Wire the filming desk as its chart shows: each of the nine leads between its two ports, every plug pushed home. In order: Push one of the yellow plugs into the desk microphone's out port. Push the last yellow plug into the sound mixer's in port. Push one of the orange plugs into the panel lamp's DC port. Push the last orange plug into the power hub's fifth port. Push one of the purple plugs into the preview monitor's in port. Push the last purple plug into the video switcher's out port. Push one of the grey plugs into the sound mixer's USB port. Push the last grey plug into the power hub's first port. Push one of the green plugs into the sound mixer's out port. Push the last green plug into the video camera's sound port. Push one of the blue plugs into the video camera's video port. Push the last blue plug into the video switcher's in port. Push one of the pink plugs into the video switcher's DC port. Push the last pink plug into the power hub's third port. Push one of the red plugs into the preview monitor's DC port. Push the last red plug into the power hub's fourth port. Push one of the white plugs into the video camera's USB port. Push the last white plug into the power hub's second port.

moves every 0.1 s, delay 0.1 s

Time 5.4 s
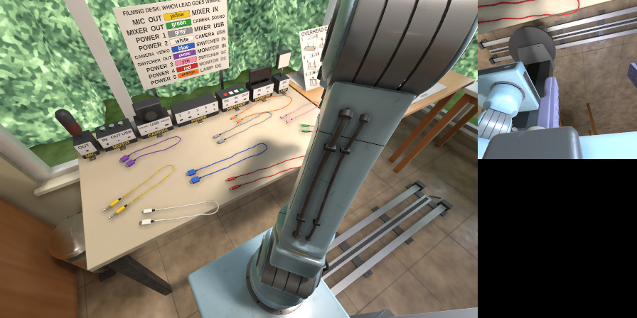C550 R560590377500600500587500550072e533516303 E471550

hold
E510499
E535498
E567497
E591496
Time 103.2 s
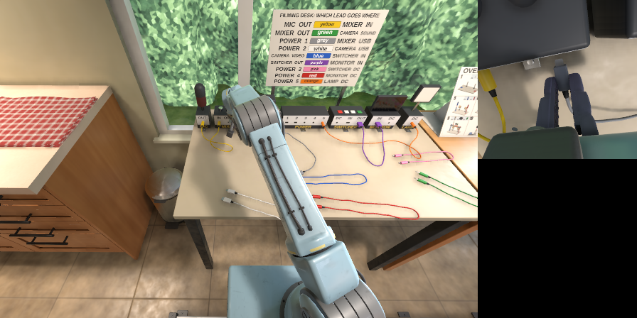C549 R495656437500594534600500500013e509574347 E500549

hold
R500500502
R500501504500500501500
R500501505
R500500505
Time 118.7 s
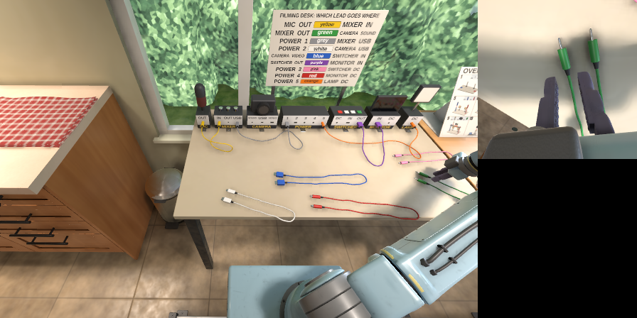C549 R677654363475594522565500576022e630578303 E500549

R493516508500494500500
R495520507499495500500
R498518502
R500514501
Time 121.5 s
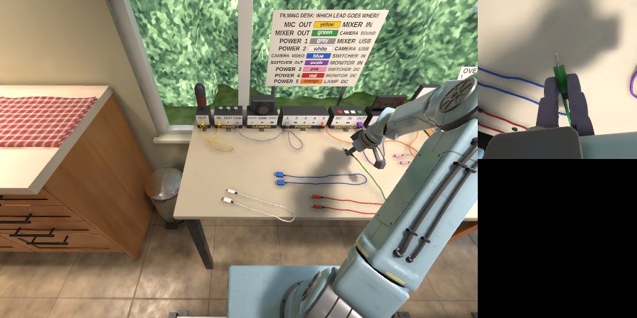C549 R601647389483594528585500553010e591544317 E500549

R442500518500508500500
R442501518500508500500
R441501519500508500500
R442501518500508500500
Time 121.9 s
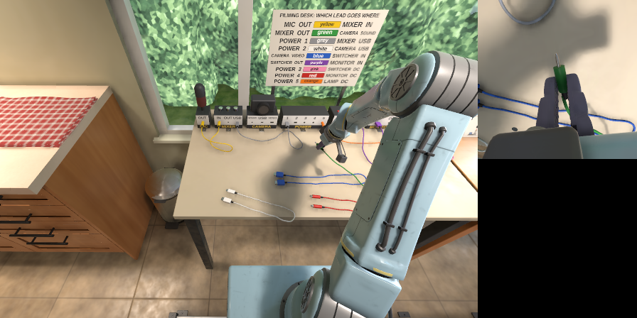C549 R575647397486594530591500542010e573541325 E500549

R441500519500508500500
R440500519500508500500
R441501519500508499500
R441501518500508499500
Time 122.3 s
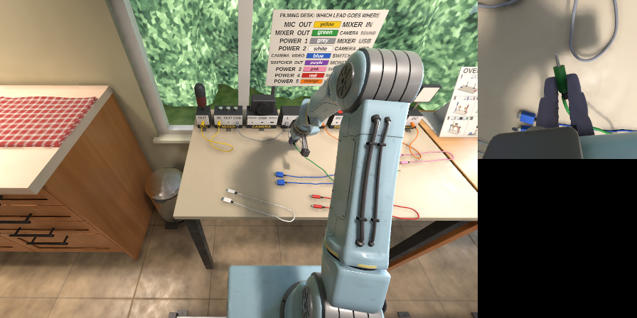C549 R549647405490594531595500531010e552542331 E500549

R440501519501508500500
R441500519501509500500
R442501518500509500500e445518504
R441503518500508500500e447522503
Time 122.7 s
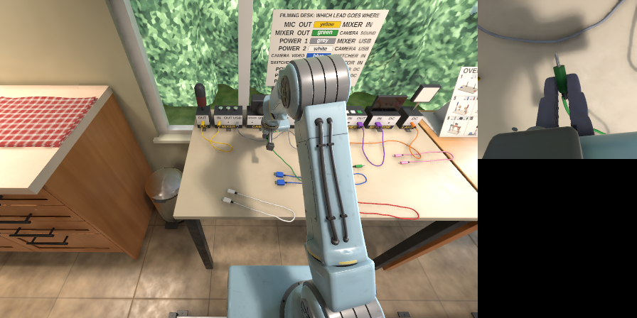C549 R523648413494594533598500518010e528547334 E500549

R441505518500508500500e451527503
R443508519500508500500e455531504
R446510521501507500500
R459513527501505500500
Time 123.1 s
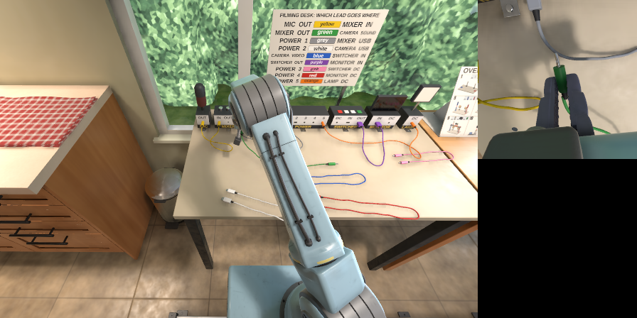C549 R497650421499594533600500506010e506558336 E500549

R474514531500503500500
R489512527
R498507519
R501503510
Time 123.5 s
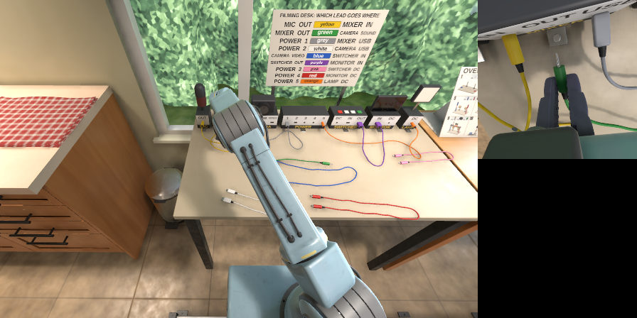C549 R484656433501594533600499500010e499576342 E500549

hold
R501500500500501500500
hold
hold
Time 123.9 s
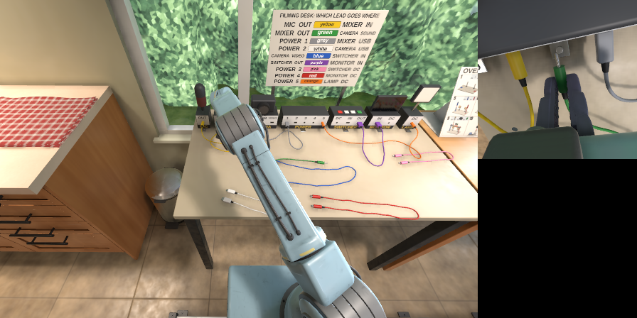C549 R484656436501594533600500500010e500579344 E500549

hold
hold
hold
hold
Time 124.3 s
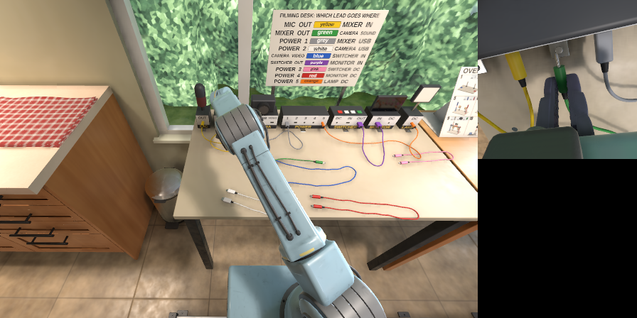C549 R484657436501594533600499499010e500579344 E500549

hold
R500499502
R501498504500499501500
R501498505
R500499505
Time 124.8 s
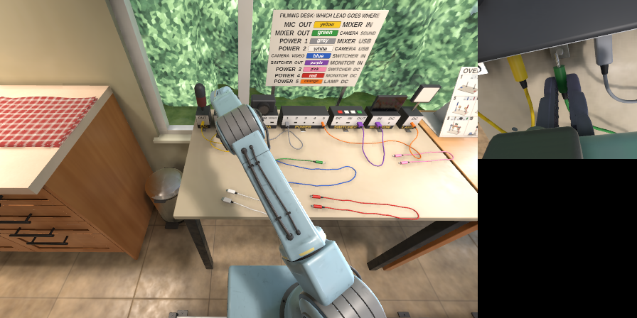C549 R485656436500594533600500500010e500579345 E500549

R499500504
R500500505
R501500505
R500500505
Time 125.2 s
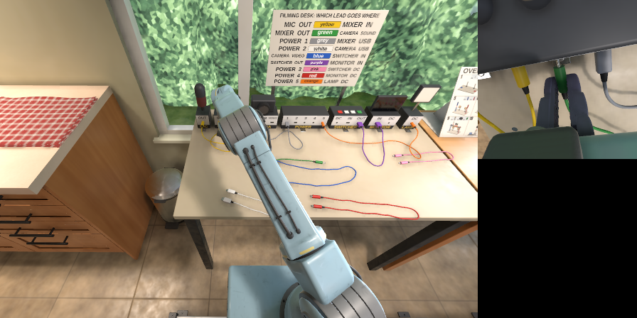C549 R484656438500594533600500500010e501581346 E500549

R500499506501500500500
R500499507
R500499507
R500499507
